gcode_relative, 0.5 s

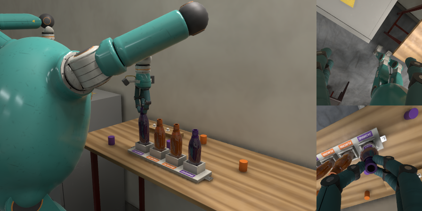R 354 -142 185, 0 0 -100, 34 94 0, 10, tips 0 -13 145, 12 14 147, -12 13 147. L 258 430 296, -1 0 -100, 49 -87 0, 126, tips 0 75 145, 12 -74 147, -12 -74 147. Base. Camera -402 -961 501, 69 67 -26, 70 -72 0

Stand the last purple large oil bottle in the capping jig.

T1 G91 G1 X0.5 Y-6.4 Z-26.4 A-0.3 B-0.5 C-0.6 S0.0
